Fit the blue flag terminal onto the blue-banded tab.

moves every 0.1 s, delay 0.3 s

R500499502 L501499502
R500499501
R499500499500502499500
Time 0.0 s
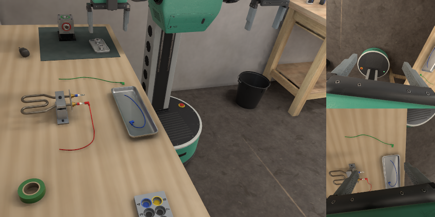C537 R463603488500600500590500543110e396544553 L592581484501600501409501458110e643540561

R496502496500506497500e496510498
R493505493500510496500e493517497 L500499501
R491508490501513494500e491522496
R489511487502516493500e489528495
R489515484502518492500e489534493
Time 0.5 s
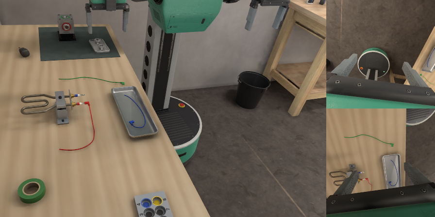C537 R462604487502600500592498539110e395546553 L592581484501600501409501458110e643540561

R491520482503520492500e491538489
R494524480505521492500e493541485
R497527478507522491500e496546480
R502530476508522492500e500546476
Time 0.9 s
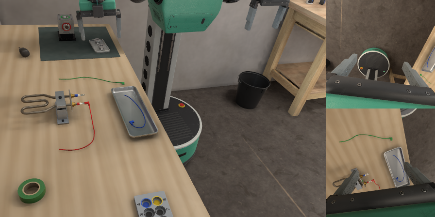C537 R458609481512599501598488517110e391557552 L591581484501600501409501458110e643540561

R508532475509521494500e505543471
R514532475509520495500e508539469
R520531474509519497500
R524528475509517499500e517532465
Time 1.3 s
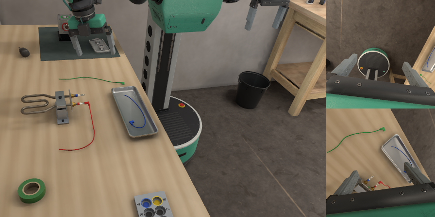C537 R457620471526596505596475484110e389574545 L591581484501600501409501458110e643540561

R526526476509515500500e521525464 Le498499498
R528521477508514502500e522518465
R529516478506513503500e524512465
R527513481505511504500e523509470
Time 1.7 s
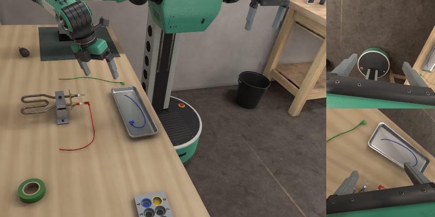C537 R464634460533594511586475455110e395589531 L592581484501600501409501458110e643540561

R523509484504509504500e522505473
R520506487503507504500e519502478
R516503489502506504500e517500481
R511502492501504503500e513499486
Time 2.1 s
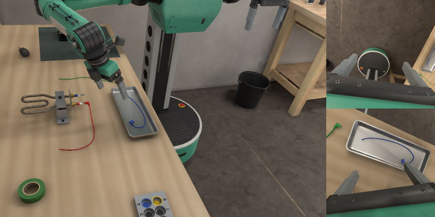C537 R476641450531594515577484438110e404595518 L592581484501600501409501458110e643540561

R507500496500503502500
hold
hold
hold
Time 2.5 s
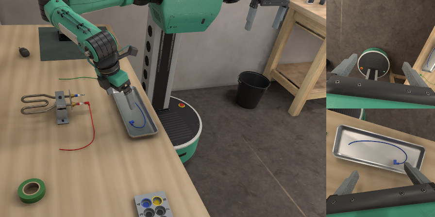C537 R483644445528595516571491431110e410595511 L592581484501600501409501458110e643540561

hold
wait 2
R501498502
hold
hold
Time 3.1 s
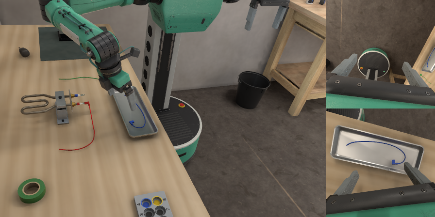C537 R484644444527595515571491430110e411595510 L592581484501600501409501458110e643540561

R505501499501501501460
R511504496501503503460
R521510492502506505460
R527514489502508506460
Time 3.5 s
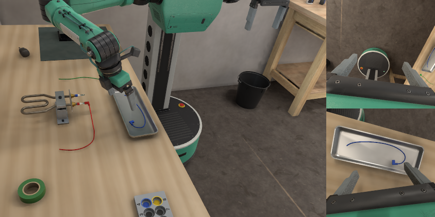C537 R484644445527595515570491430110e411595510 L592581484501600501409501458110e643540561

R524519491502507505460
R515520495501504503471
R507517498500502502500
R503511500
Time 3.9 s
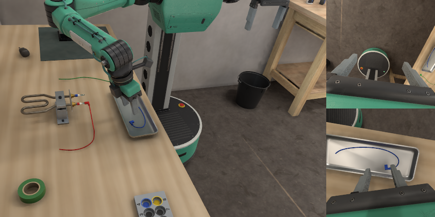C537 R493649440522596516564498423037e418597504 L592581484501600501409501458110e643540561

R501505501
hold
hold
hold
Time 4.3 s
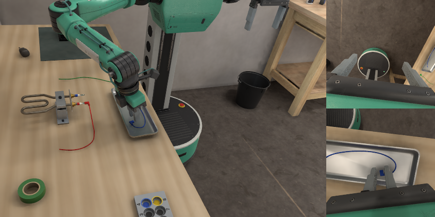C537 R495656439520597516562501422019e422600501 L591581484501600501409501458110e643540561

R500499501
R500501501
R500503501
R500503501
R500502501
R499502501
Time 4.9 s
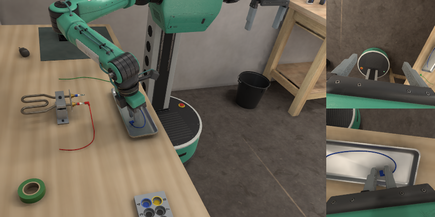C537 R495656439520597516562500422019e422600501 L592581484501600501409501458110e643540561

R499501501
R499501501
R500501501
R500501501
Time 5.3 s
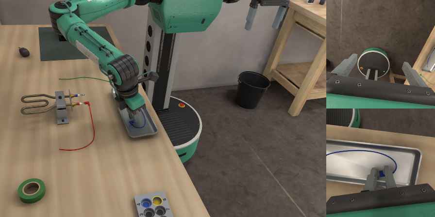C537 R495658439520597516562500422019e423601501 L592581484501600501409501458110e643540561

R500501501
R500501501
R500501501
R500501501
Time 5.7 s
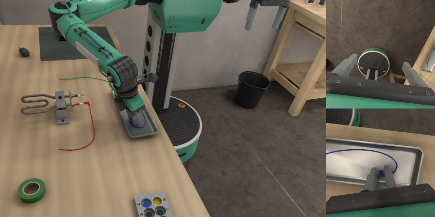C537 R495659439520597516562500422019e422601501 L591581484501600501409501458110e643540561

R500499501
hold
hold
hold
hold
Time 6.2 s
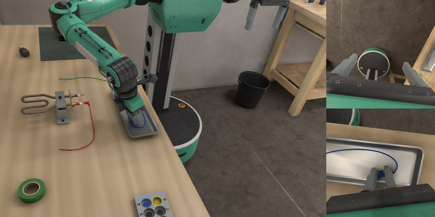C537 R495660439520597516562500422019e423601501 L592581484501600501409501458110e643540561

hold
hold
R501499501500500500481
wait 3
R500499502
hold
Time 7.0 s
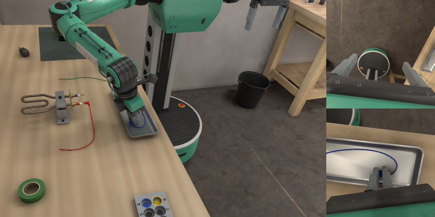C537 R495660439520597516562500422009e423601501 L592581484501600501409501458110e643540561

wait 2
R501492501
R500484501
R499471502499496500500
R496464504499490501500
R490465506499479501500
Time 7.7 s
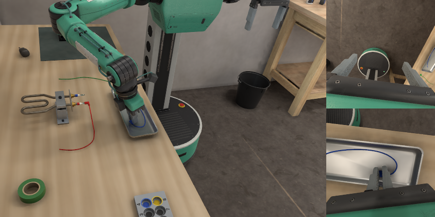C537 R495657439520597516562500422009e422600501 L592581484501600501409501458110e643540561

R485472508500468501500
R482477509500462500500
R482479510500461500500e501490498
R481480510499460500500
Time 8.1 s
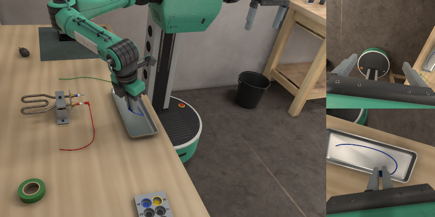C537 R491645440515597519578500437009e422597501 L592581484501600501409501458110e643540561

R481482511499460501500
R481485511500459501500
R482489511500460500500
R482494511501460500500
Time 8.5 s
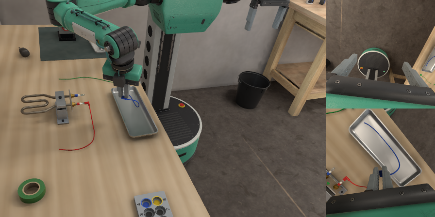C537 R483636444503597523600499490009e421594501 L592581484501600501409501458110e642540561

R482498512501460501500
R483503513501459501500e491498508
R483507513501459501500e489498510
R484510513502460502500e488499511
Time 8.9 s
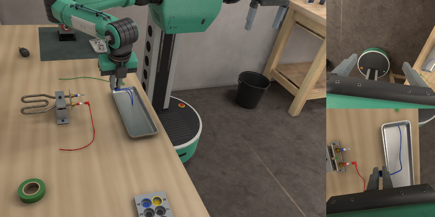C537 R475633448489597521588500547009e418592503 L592581484501600501409501458110e642540561

R484512513502460502500e487499512
R484512513501460502500e485499515
R483512513500461502500
R484512511500464502500
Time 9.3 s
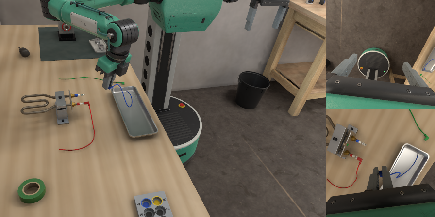C537 R468637453476596512546500589009e413592508 L592582484501600501409501458110e643539561

R484512508500469502500
R485512504500474501500
R486511501500478501500
R488509499500484500500
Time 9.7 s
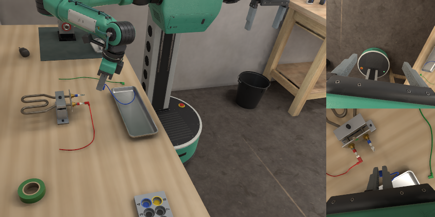C537 R461643457470595498493500600009e405591516 L591581484501600501409501458110e642540561

R491506499499491500500
R496502499499496500500
R499500501
hold
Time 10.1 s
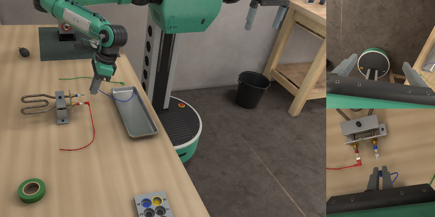C537 R455647457471595490465500594009e400591523 L592581484501600501409501458110e642540561

R500499501500500500500
hold
hold
R498499500
R495500498500501500500
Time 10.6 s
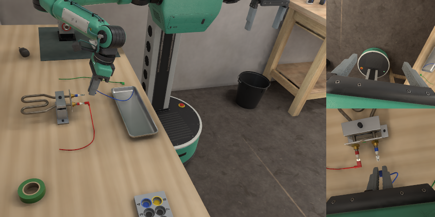C537 R454648456471595488463500593009e399591524 L592581484501600501409501458110e642540561

R492500497
R492500498
R493500498
R495499499
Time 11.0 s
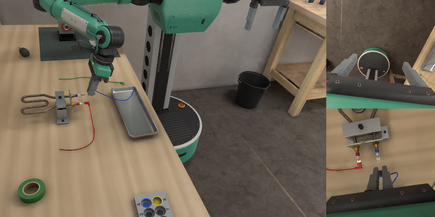C537 R453648456471595489464500593009e399591524 L592581484501600501409501458110e642540561

R497498500
hold
hold
hold
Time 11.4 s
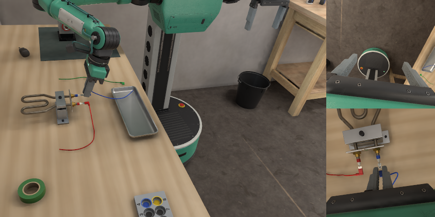C537 R450649454471595489464500593009e398591525 L591581484501600501409501458110e642540561

R500499500
R498499500
R497499500
R496499500500500501500
R495499500
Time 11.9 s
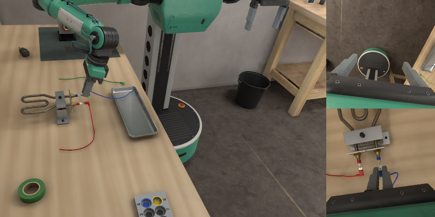C537 R450649454471595489464500593009e398591525 L592581484501600501409501458110e642540561

R494499499
R493499499499501502500
R492499499
hold
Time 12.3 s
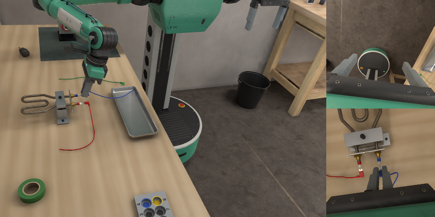C537 R449649454471595489463500593009e398591526 L592581484501600501409501457110e642540561

hold
hold
R491499498 L500499502
R490499498
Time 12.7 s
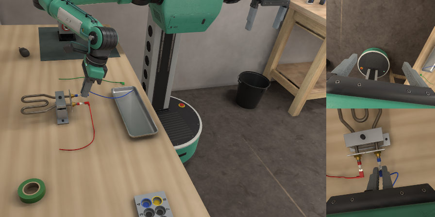C537 R449649454471595489464500593009e398591526 L592581484501600501409501457110e642540561

R488500498
R486500497498501504500
R486500497 L498499500
R485500497
hold
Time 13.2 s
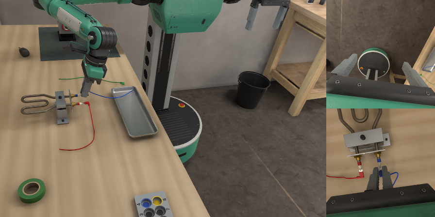C537 R448649453472595489464500593009e398591526 L592581484501600501409501458110e642540561

R488500498
hold
hold
R491500499499501502500
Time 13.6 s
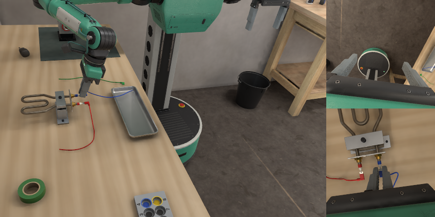C537 R447649453471595489464500593009e398591527 L592581484501600501409501458110e642540561

R494499500
R497499501500501501500
R500499501
R501499502500500500500 L500499502
R502499502
R503499502
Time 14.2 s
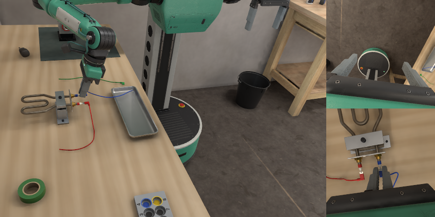C537 R447649453472595489464500593009e397591527 L592581484501600501409501458110e642540561

hold
L502499502
hold
hold
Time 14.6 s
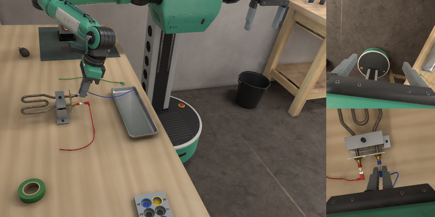C537 R447649453471595489464500593009e398591526 L591581484501600501409501458110e642540561

R502499502
R500499502500500500511 L500499501
hold
R500499501
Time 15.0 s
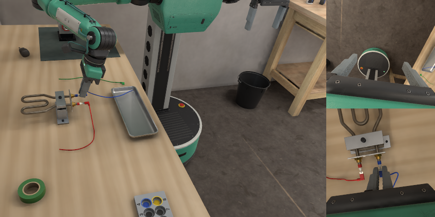C537 R447649453471595489464500593009e398591526 L592581484501600501410501457110e643540561

L500499502
R499498501
R500493501
R500487501
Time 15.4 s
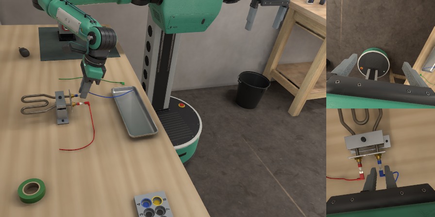C537 R447649453471595489464500593020e398591526 L592581484501600501410501457110e642540561

R501481501
R502476502500500500513
R508471504
R513469506
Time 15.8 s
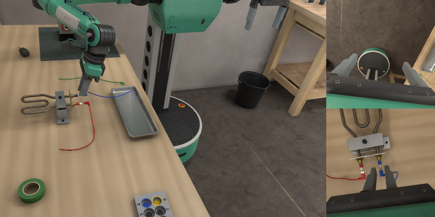C537 R447646453471595489464500593020e398591526 L592581484501600501409501458110e643540561

R516471506
R514476506
R510482505
R506488504
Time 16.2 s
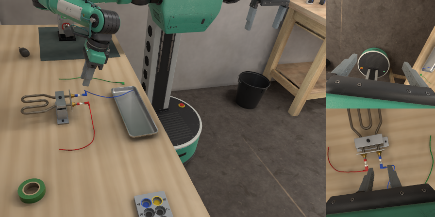C537 R450634454471595489464500593033e398590525 L592581484501600501409501458110e643540561

hold
hold
hold
hold
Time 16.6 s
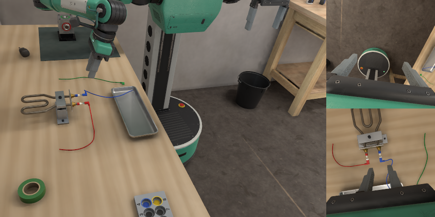C537 R454628456471595489464500593033e400589523 L592581484501600501409501458110e643540561

hold
hold
hold
hold
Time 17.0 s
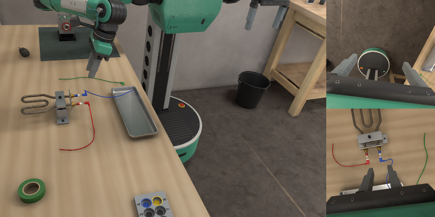C537 R454628456471595489464500593033e400589523 L592581484501600501409501458110e643540561

hold
hold
hold
hold
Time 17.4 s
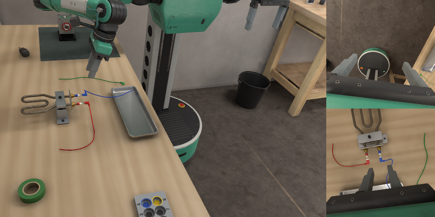C537 R454628456471595489464500593033e400589523 L592581484501600501409501458110e643540561

done
